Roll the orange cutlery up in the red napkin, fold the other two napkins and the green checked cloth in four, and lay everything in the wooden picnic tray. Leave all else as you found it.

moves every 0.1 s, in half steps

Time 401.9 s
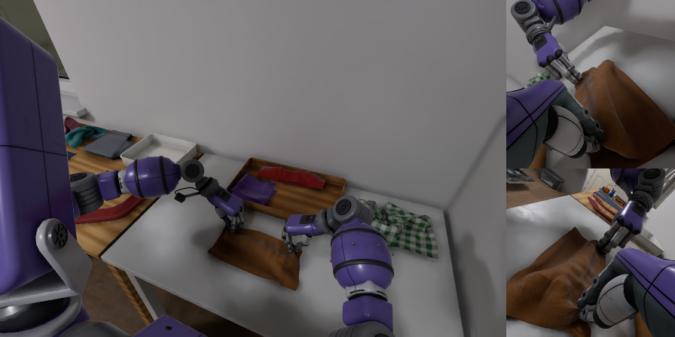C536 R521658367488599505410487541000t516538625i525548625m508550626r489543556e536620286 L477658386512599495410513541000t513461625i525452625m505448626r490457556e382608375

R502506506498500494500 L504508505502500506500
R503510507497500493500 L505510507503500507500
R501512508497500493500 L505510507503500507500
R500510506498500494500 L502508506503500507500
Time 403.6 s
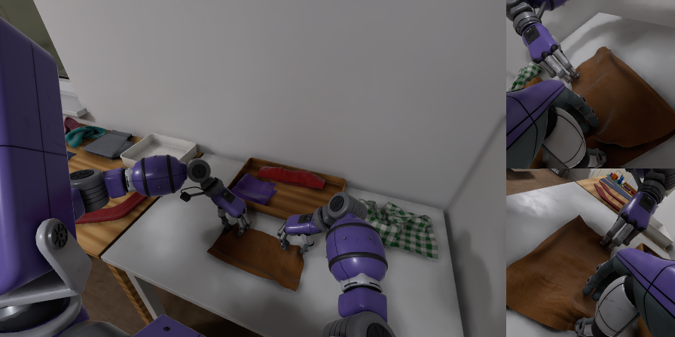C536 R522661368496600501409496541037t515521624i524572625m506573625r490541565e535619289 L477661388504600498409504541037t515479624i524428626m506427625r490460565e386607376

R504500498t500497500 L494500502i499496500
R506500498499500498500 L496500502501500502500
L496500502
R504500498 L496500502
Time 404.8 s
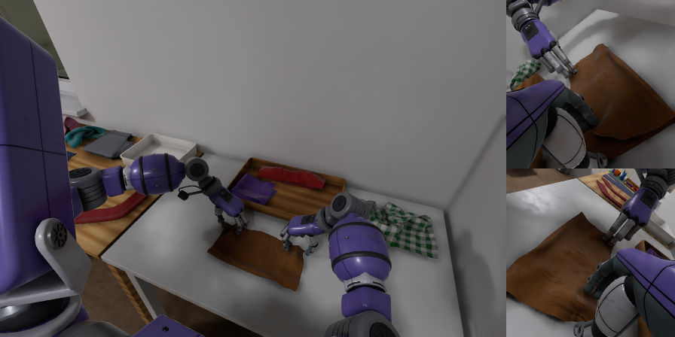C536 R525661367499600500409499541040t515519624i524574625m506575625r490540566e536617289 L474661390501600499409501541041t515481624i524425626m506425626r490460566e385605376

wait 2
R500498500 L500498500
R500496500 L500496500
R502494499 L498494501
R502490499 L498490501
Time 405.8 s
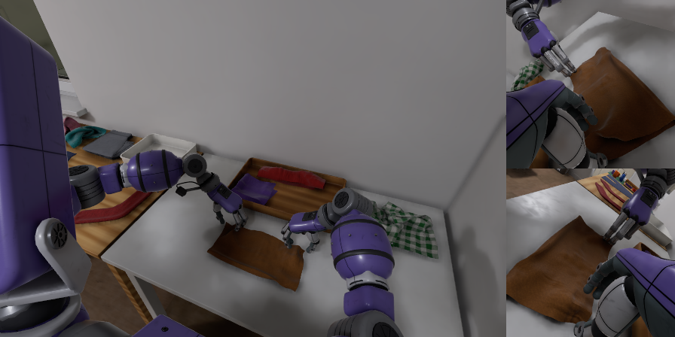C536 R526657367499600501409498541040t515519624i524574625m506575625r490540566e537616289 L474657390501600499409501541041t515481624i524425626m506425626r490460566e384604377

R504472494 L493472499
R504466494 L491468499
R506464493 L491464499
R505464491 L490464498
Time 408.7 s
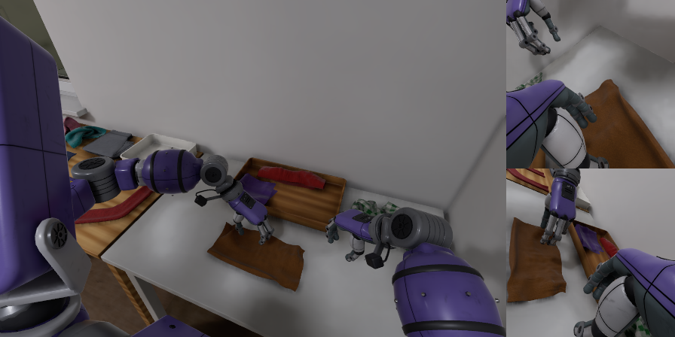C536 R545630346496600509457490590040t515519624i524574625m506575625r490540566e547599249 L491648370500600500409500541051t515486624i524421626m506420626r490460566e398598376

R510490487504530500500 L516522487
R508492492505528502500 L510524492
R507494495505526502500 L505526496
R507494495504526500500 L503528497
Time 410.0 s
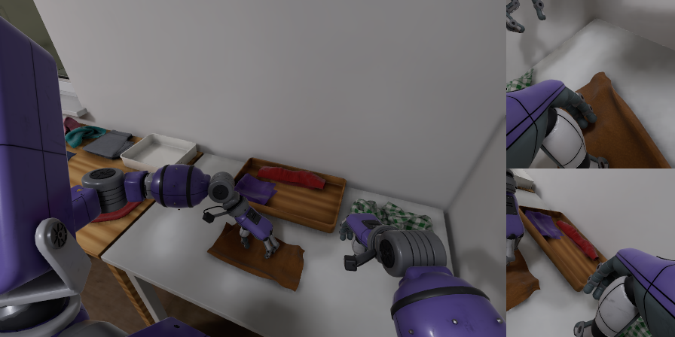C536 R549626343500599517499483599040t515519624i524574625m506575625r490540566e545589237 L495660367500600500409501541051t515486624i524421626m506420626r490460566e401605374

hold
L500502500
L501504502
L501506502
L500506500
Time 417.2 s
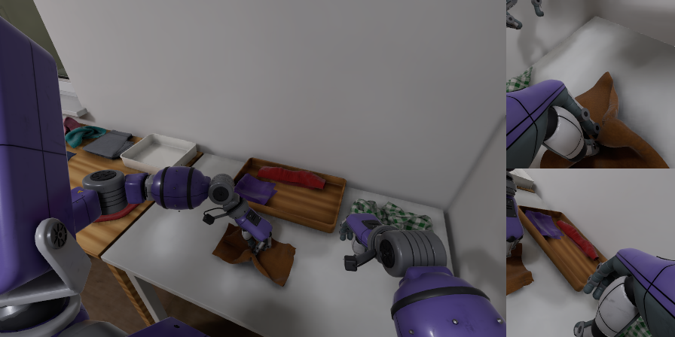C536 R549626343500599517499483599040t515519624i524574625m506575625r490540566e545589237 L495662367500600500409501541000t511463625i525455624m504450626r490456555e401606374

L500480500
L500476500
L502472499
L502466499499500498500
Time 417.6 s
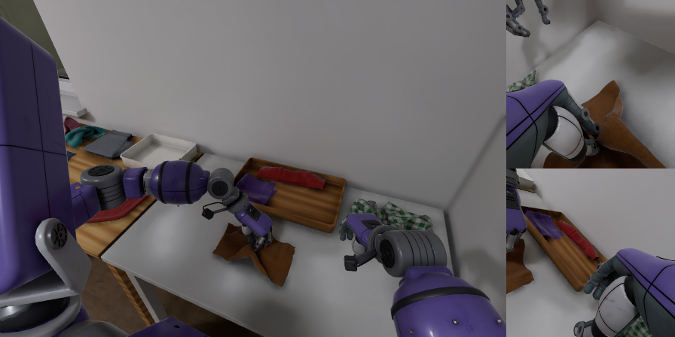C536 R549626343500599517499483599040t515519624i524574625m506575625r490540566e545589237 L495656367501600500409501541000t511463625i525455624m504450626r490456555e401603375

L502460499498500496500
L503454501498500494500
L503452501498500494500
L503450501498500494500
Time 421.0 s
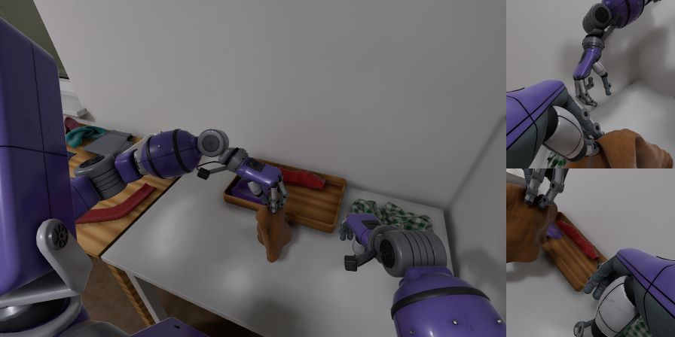C536 R549626343500599517499483599040t515519624i524574625m506575625r490540566e545589237 L507617367534593484416537539000t511463625i525455624m504450626r490456555e400596376

B512500500
B527500500
B542500499
B552501499
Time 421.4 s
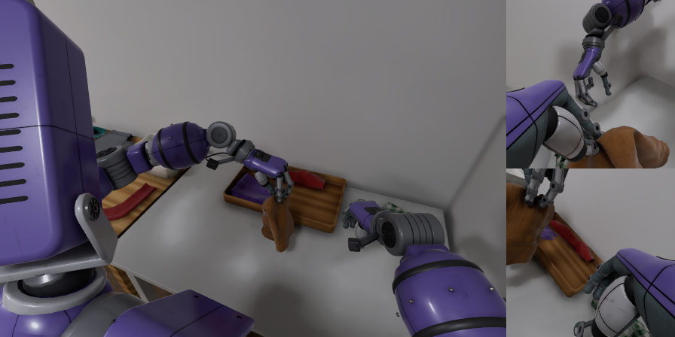C536 R554626354500598517499483598040t515519624i524574625m506575625r490540566e550589246 L513616379534593484416537539000t511463625i525455624m504450626r490456555e405596386

B555501499
B551501500
B542500500
B529500500
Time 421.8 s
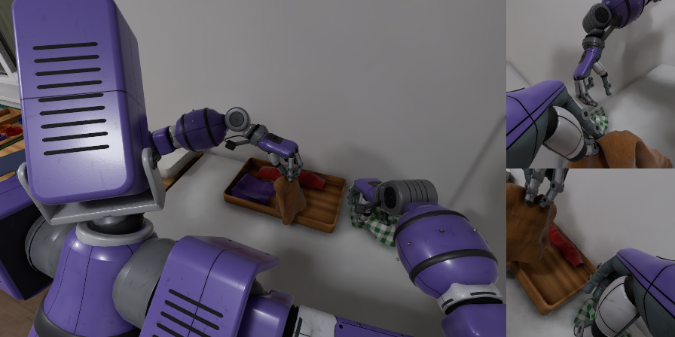C536 R563627374500599517499483599040t515519624i524574625m506575625r490540566e559589266 L522617398534593484416537539000t511463625i525455624m504450626r490456555e414596405

B513500499
hold
hold
hold
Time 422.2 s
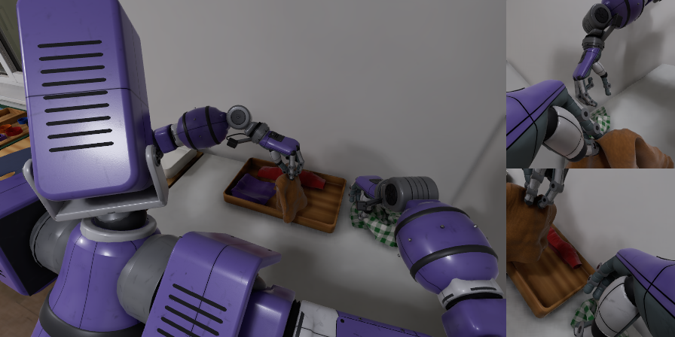C536 R563626374500598517499483598040t515519624i524574625m506575625r490540566e560589269 L522616398534593484416537539000t511463625i525455624m504450626r490456555e415596408

hold
hold
hold
hold
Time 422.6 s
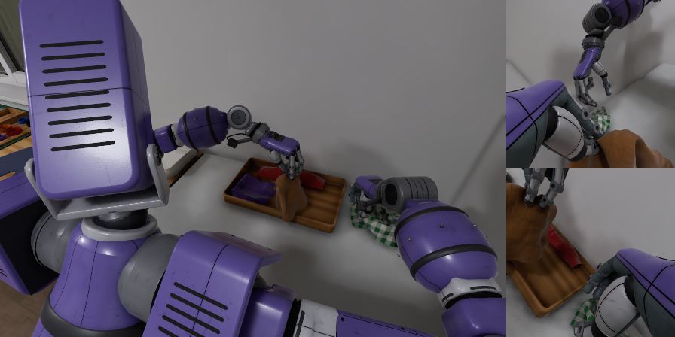C536 R564626374500599517499483599040t515519624i524574625m506575625r490540566e560589269 L522617399534593484416537539000t511463625i525455624m504450626r490456555e415596408

hold
hold
hold
R506500498500502500500 L504500500
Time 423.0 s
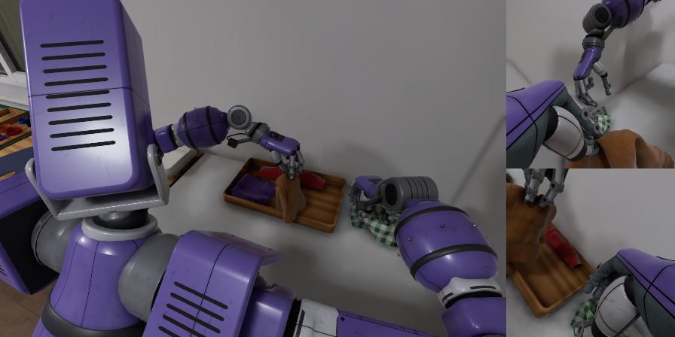C536 R564626375500599517499483599040t515519624i524574625m506575625r490540566e560589269 L522617399534593484416537539000t511463625i525455624m504450626r490456555e415596408

R513498499500504500500 L509500501500498500500
R523498497498508501500 L518498501499496498500
R533496495498512501500 L527498502499494498500
R545496494500516500500 L536498502499492498500
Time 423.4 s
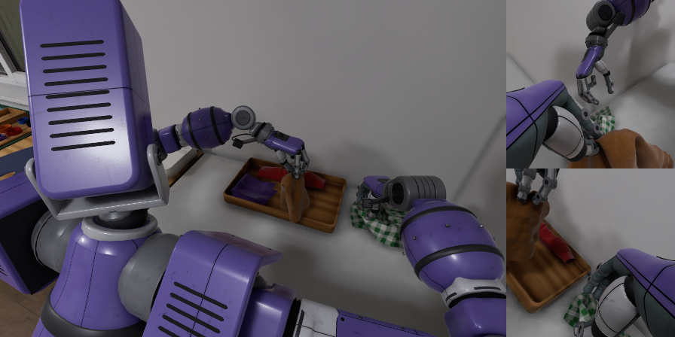C536 R570626374501599516507484598040t515519624i524574625m506575625r490540566e560589269 L527616399535592485415538536000t511463625i525455624m504450626r490456555e418596408

R556496494499518498500 L541498505498492496500
R560494492498520501500 L545498505500490496500
R560494492498520501500 L548498506500490496500
R560494492497520499500 L550498505500490496500
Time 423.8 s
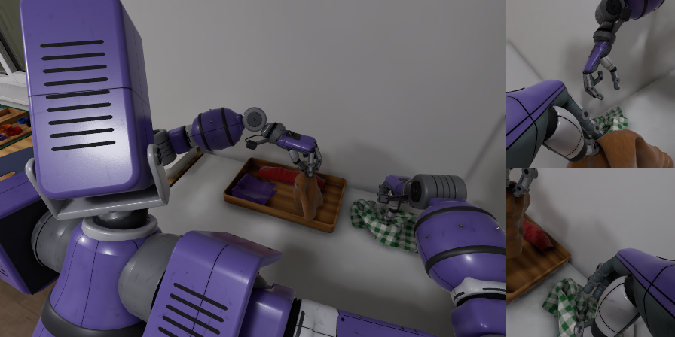C536 R582625372503599515521485597040t515519624i524574625m506575625r490540566e560589269 L537616400539591487414541530000t511463625i525455624m504450626r490456555e426596405

R557496491497520499500 L550500505498490496500
R553498491498520501500 L550500505498488494500
R548498491496520502500 L552502504500488494500e536492483
R544498490496520502500 L550504505500490496500
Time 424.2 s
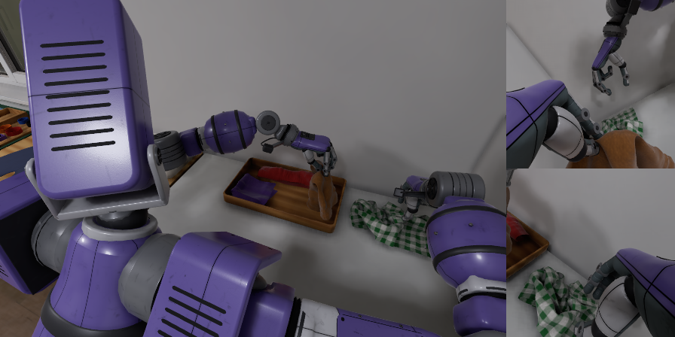C536 R593624370504599512535488593040t515519624i524574625m506575625r490540566e561591271 L548616401542590489413544522000t511463625i525455624m504451626r490456555e434595401

R542500491497520499500 L550504505500490496500
R542500491497520499500 L554504504500490494500e541488474
R541500489498520501500 L554506505500490494500e544482471
R539500490498520501500 L551504507500490496500e549484467
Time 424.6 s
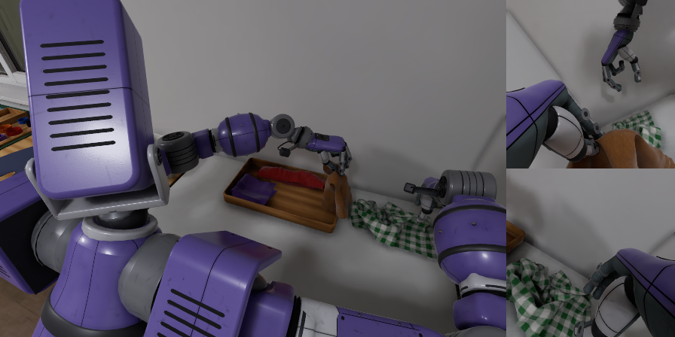C536 R603624367505599509549489587040t515519624i524574625m506575625r490540566e561593274 L560617403546588491413547516000t511463625i525455624m504451626r490456555e444592396

R537500491496518502500 L547504504500490496500e548490465
R532500493498516501500 L541504505500492496500e543492463
R526500494498512501500 L534504503500494496500e537496465
R517500495498508501500 L524502501501494497500
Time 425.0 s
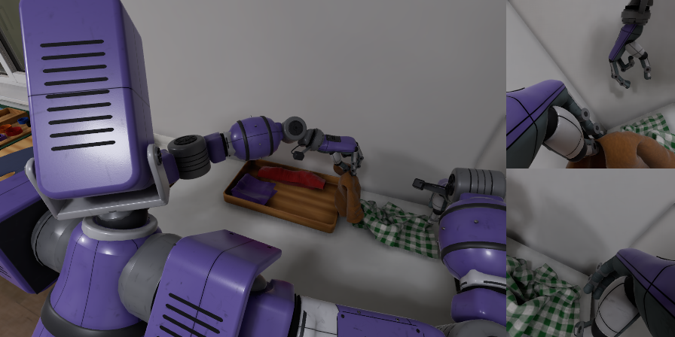C536 R609624366505600507557491581040t515519624i524574625m506575625r490540566e561595276 L567618403549587493414549511000t511463625i525455624m504451626r490456555e454590387

R510500498500506500500 L513502501
L505500502
hold
R500500500
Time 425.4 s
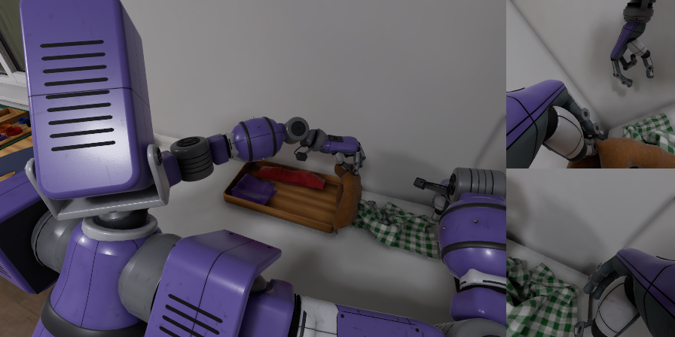C536 R610624366505600507560491580040t515519624i524574625m506575625r490540566e561595277 L569618404549587494414550510000t511463625i525455624m504451626r490456555e456590385

hold
hold
hold
hold
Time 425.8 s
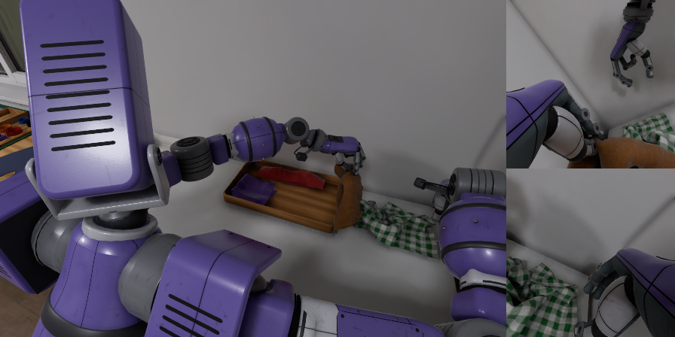C536 R610624366505600507560491580040t515519624i524574625m506575625r490540566e561595277 L569618404549587495414550510000t511463625i525455624m504451626r490456555e456590385

hold
hold
hold
hold
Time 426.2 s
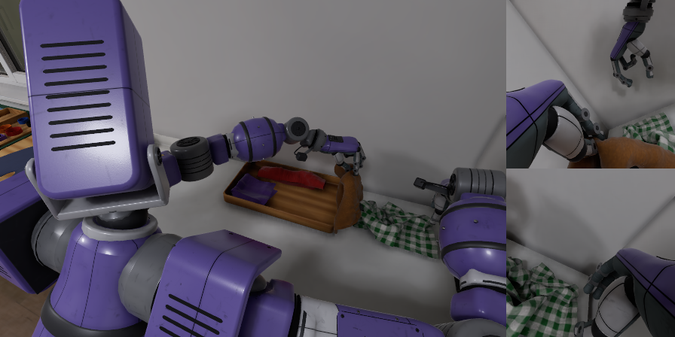C536 R610624366505600507560491580040t515519624i524574625m506575625r490540566e561595277 L569618403549587495414550510000t511463625i525455624m504451626r490456555e456590385

hold
hold
hold
L500496500
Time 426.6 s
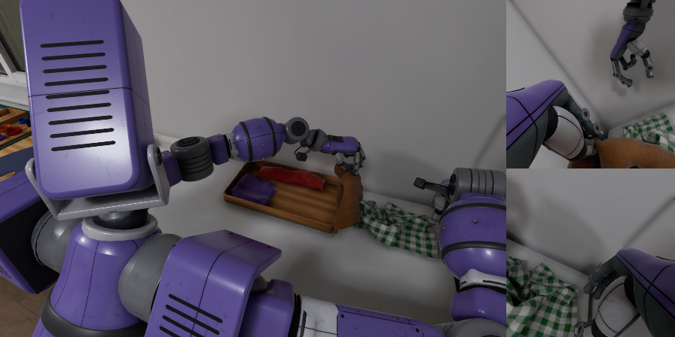C536 R610624366505600507560491580040t515519624i524574625m506575625r490540566e561595277 L569618404549587495414550510000t511463625i525455624m504451626r490456555e456590385

L500492500
L499488498
L497482497
L495474498
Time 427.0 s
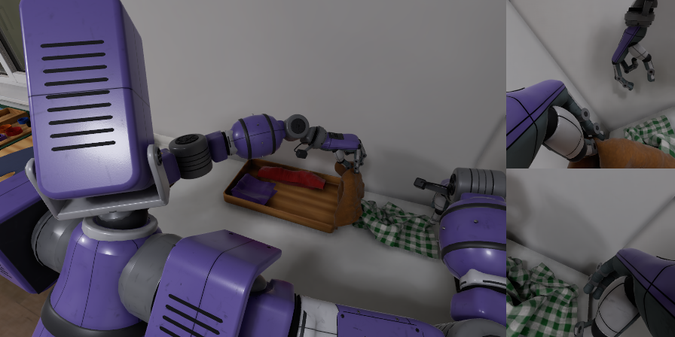C536 R610624366505600507560491580040t515519624i524574625m506575625r490540566e561595277 L569615403549587495414550510000t511463625i525455624m504451626r490456555e455589386

L496470500
L495468498
L496466495
L495468498
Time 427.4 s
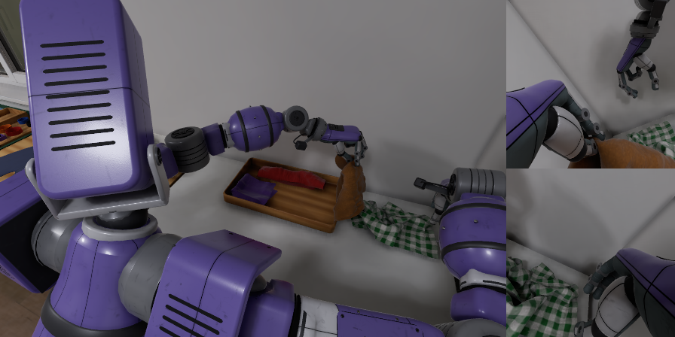C536 R610624366505600507560491580040t515519624i524574625m506575625r490540566e561595277 L568608403549587495414550510000t511463625i525455624m504451626r490456555e454585388

L495470498
L495474498
L497478497
L499484498
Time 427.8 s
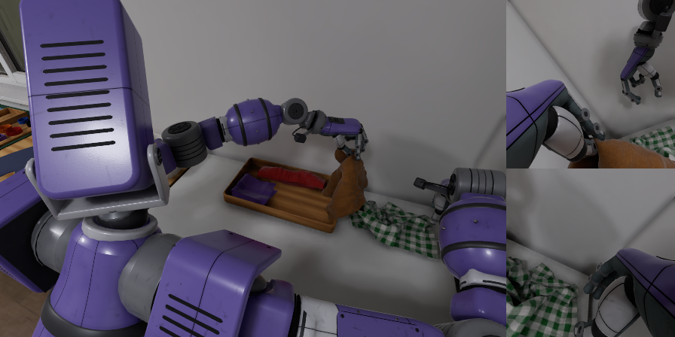C536 R610624366505600507560491580040t515519624i524574625m506575625r490540566e561595277 L567602402549587495414550510000t511463625i525455624m504451626r490456555e452582389

L499492498499500498500
hold
L498500501
hold
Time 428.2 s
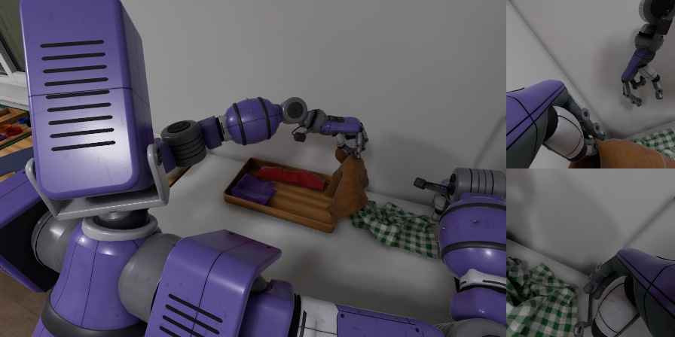C536 R610624366505600507560491580040t515519624i524574625m506575625r490540566e561595277 L567602402550586494414550510000t511463625i525455624m504451626r490456555e452582389

hold
hold
hold
hold
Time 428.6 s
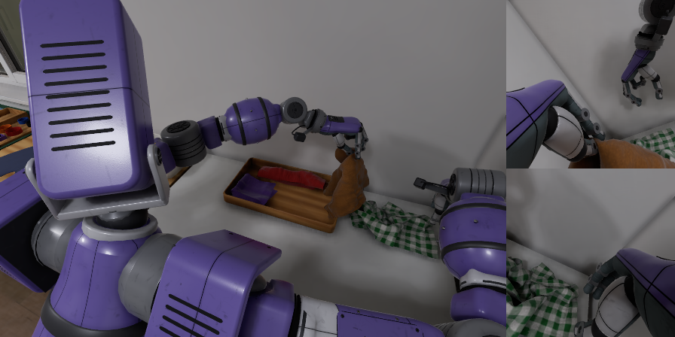C536 R610624366505600507560491580040t515519624i524574625m506575625r490540566e561595277 L567602402550586494414550510000t511463625i525455624m504451626r490456555e452582389

hold
hold
hold
hold
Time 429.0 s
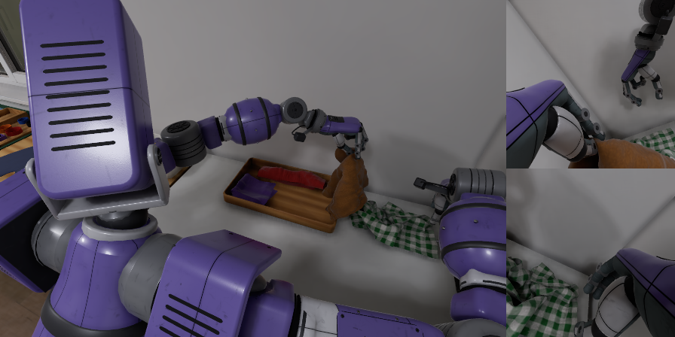C536 R610624366505600507560491580040t515519624i524574625m506575625r490540566e561595277 L567602402550586494414550510000t511463625i525455624m504451626r490456555e452582389

hold
hold
hold
hold
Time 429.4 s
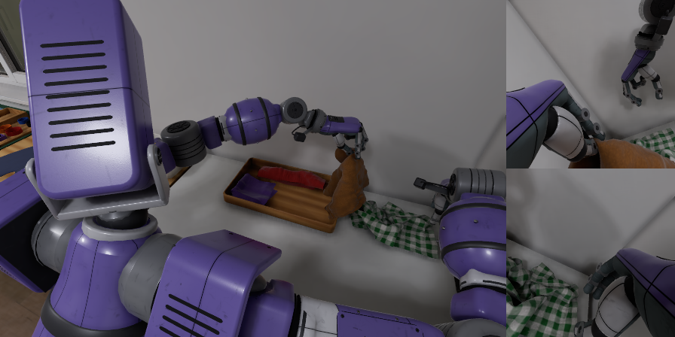C536 R610624366505600507560491580040t515519624i524574625m506575625r490540566e561595277 L567602402550586494414550510000t511463625i525455624m504451626r490456555e452582389

hold
R498500501500498500500 L497498499501500502500
R494500502500494500500 L495494498
R491500504499488498500 L489490494499502503500
R487500505501484497500 L484486492500504504500
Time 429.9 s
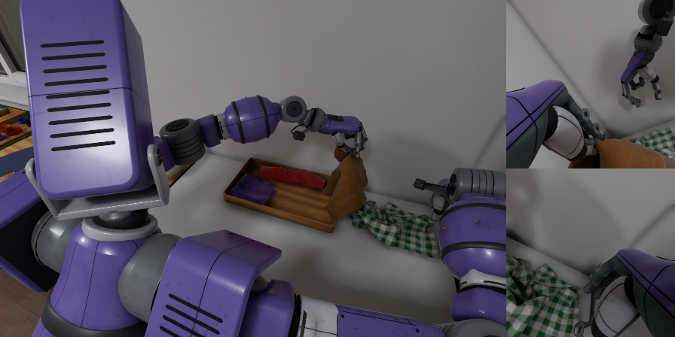C536 R609624366505600507556491583040t515519624i524574625m506575625r490540566e561595277 L565601401549587494413549510000t511463625i525455624m504451626r490456555e450581391

R480498509502480499500 L476480489500504506500e481472517
R476500510502476499500 L470478486501504508500
R472502512502472499500 L464478487501506508500
R470502512502470499500 L460482488501506508500
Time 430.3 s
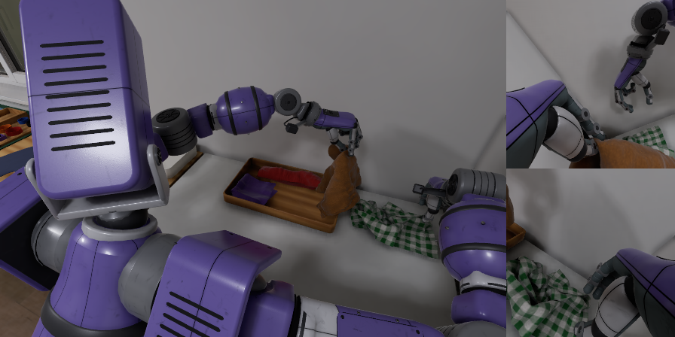C536 R604624368505599510540489591040t515519624i524574625m506575625r490540566e561595276 L559596399544590493411544514000t511463625i525455624m504451626r490456555e445575394

R468502511503470501500 L453486491501506508500
R466504512504470500500 L446490496502506510500
R463506511506470500500 L442494501502506510500
R463506511506470500500 L440496501499508509500
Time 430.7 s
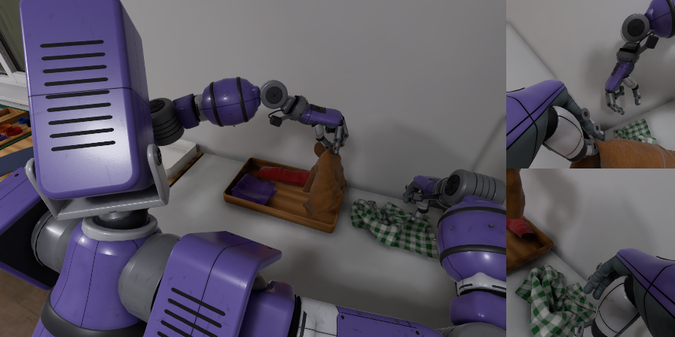C536 R596625371502599513519486597040t515519624i524574625m506575625r490540566e561595276 L548594398538592493409538518000t511463625i525455624m504451626r490456555e436571400

R461508510506470500500 L436498503499508509500e447486522
R462508512506470500500 L436500503502508510500
R462506512506470500500 L436498503502508510500
R462508512505468502500 L436500503502508510500
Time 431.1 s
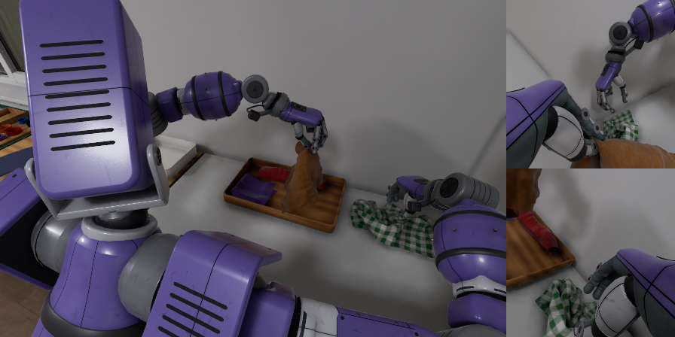C536 R588627374500598518496482598040t515519624i524574625m506575625r490540566e561597276 L533594398531595492408532524000t511463625i525455624m504451626r490456555e424569404

R462508512505468502500e500510511 L434500504501508508500
R463508511507470501500 L436498503501506508500
R463506511507470501500 L436498503502506510500
R463506511505470502500 L439500504502508510500e457494507
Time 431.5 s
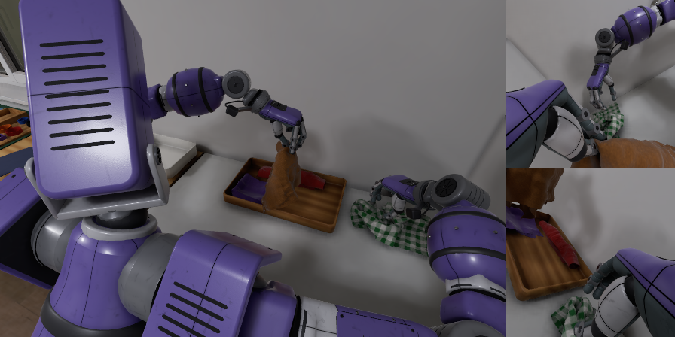C536 R581628376495597522477477595040t515519624i524574625m506575625r490540566e561600278 L521594399526596493408527528000t511463625i525455624m504450626r490456555e413568408

R469506509503474501500 L448500505501506508500e463492505
R476506506503482501500 L460500502500504506500e468494502
R484504504503488501500 L472500501502504504500
R491502504501492502500 L483500501
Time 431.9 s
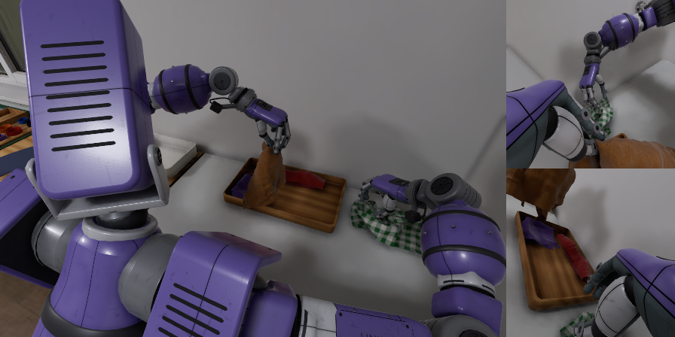C536 R574629378490597524460474588040t515519624i524574625m506575625r490540566e561603281 L510594400520598493408521532000t511463625i525455624m504450626r490456555e406567408

R494500502 L494498500501502502500
R498502501500498500500
hold
hold
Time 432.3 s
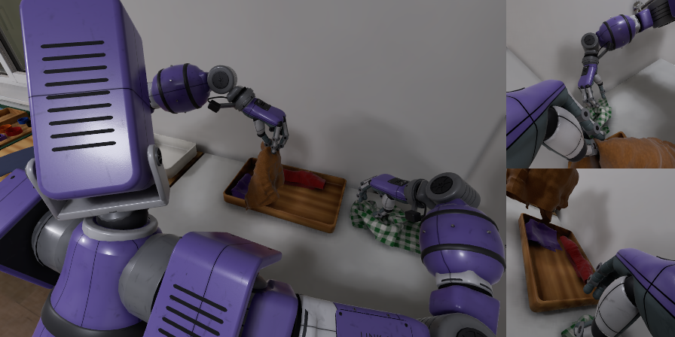C536 R573629378489597523458474587040t515519624i524574625m506575625r490540566e561603282 L509594400520598493408521533000t511463625i525455624m504450626r490456555e406567408

hold
hold
B493500500
B480500500
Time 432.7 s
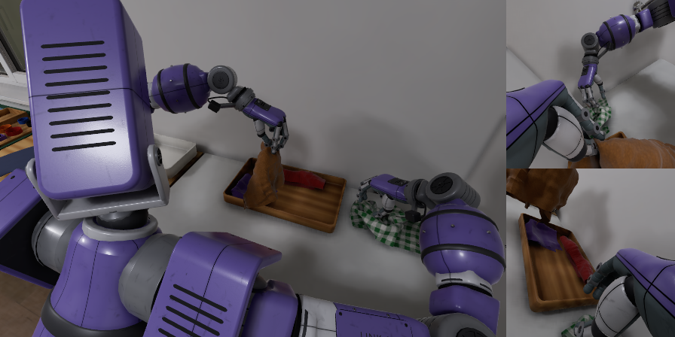C536 R573630378489597523458474587040t515519624i524574625m506575625r490540566e561603282 L509594400519598493408521533000t511463625i525455624m504450626r490456555e406567408

B464500501
B452500501
B446500501
B447500501
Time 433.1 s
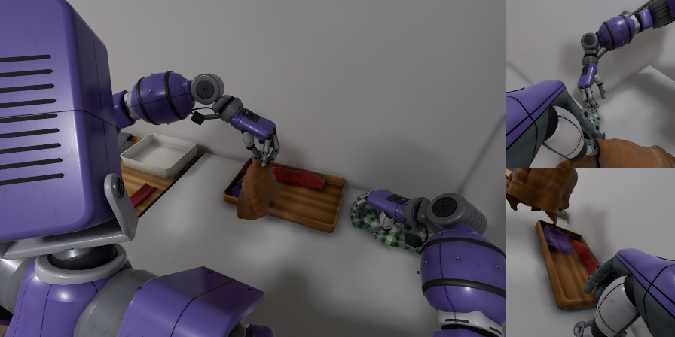C536 R565629361489597523458474587040t515519624i524574625m506575625r490540566e553603265 L500594382520598493408521533000t511463625i525455624m504450626r490456555e398567391

B453500501
B466501501
R502502504 B481501501
L501504508
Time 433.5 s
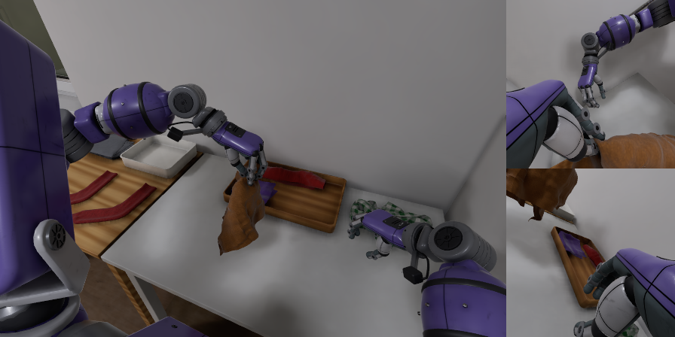C536 R557629346489597524458474587040t515519624i524574625m506575625r490540566e546603251 L493594367520598494408521533000t511463625i525455624m504450626r490456555e390567376

hold
hold
hold
hold
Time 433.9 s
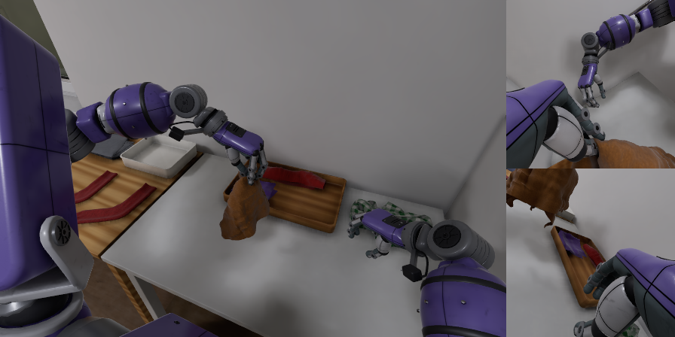C536 R558629348489597523458474587040t515519624i524574625m506575625r490540566e546603252 L493594369520598493408521533000t511463625i525455624m504450626r490456555e390567377

hold
hold
hold
hold
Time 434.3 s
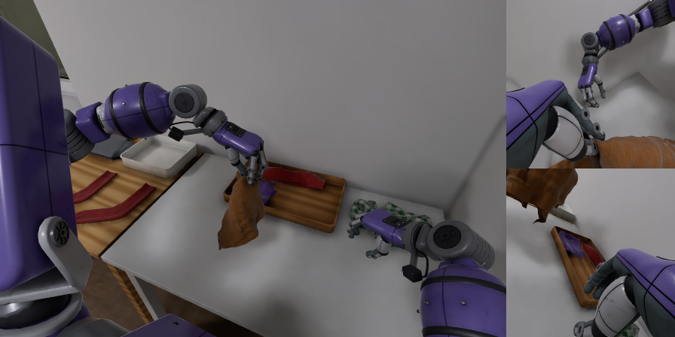C536 R558629347489597523458474587040t515519624i524574625m506575625r490540566e546603252 L493594369520598493408521533000t511463625i525455624m504450626r490456555e390567377

hold
hold
hold
hold
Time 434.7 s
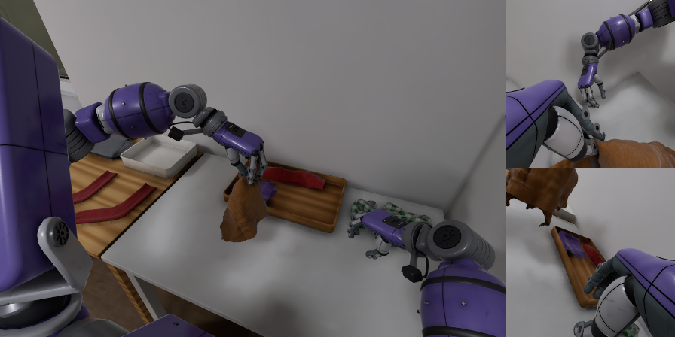C536 R558629347489597523458474587040t515519624i524574625m506575625r490540566e546603251 L493594369520598493408521533000t511463625i525455624m504450626r490456555e390567377

hold
hold
hold
hold
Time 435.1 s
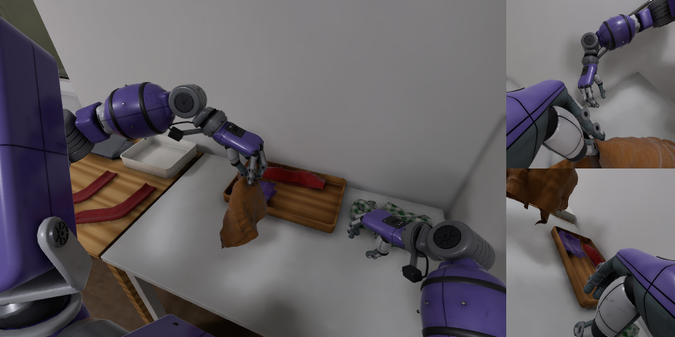C536 R558629347489597523458474587040t515519624i524574625m506575625r490540566e546603251 L493594369520598493408521533000t511463625i525455624m504450626r490456555e390567377

hold
hold
hold
hold
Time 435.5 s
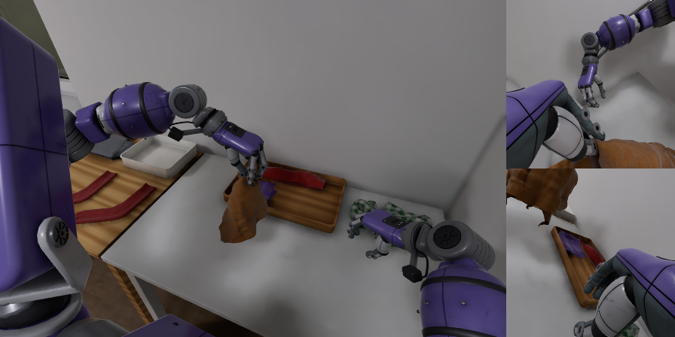C536 R558629347489597523458474587040t515519624i524574625m506575625r490540566e546603251 L493594369520598493408521533000t511463625i525455624m504450626r490456555e390567377

hold
hold
hold
hold
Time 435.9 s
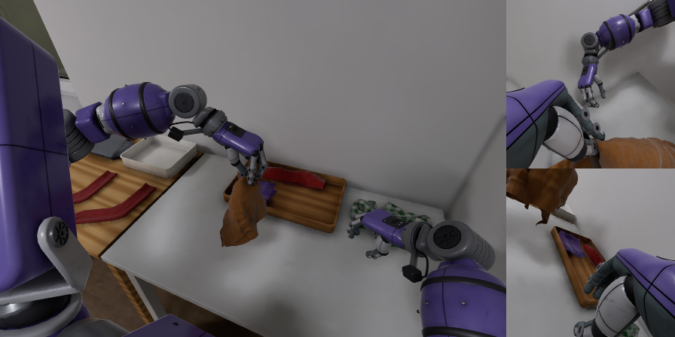C536 R558629347489597523458474587040t515519624i524574625m506575625r490540566e546603251 L493594369520598493408521533000t511463625i525455624m504450626r490456555e390567377

hold
hold
hold
hold
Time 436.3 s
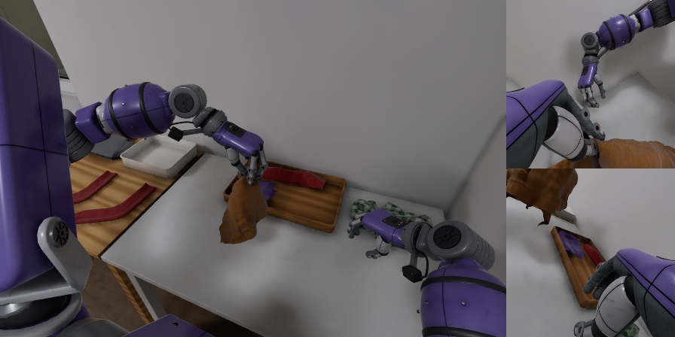C536 R558629347489597523458474587040t515519624i524574625m506575625r490540566e546603251 L493594369520598493408521533000t511463625i525455624m504450626r490456555e390567377

hold
hold
hold
hold
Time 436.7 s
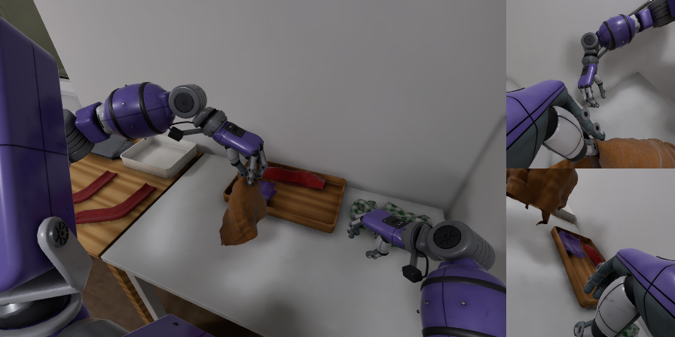C536 R558629347489597523458474587040t515519624i524574625m506575625r490540566e546603251 L493594369520598493408521533000t511463625i525455624m504450626r490456555e390567377

hold
hold
hold
hold
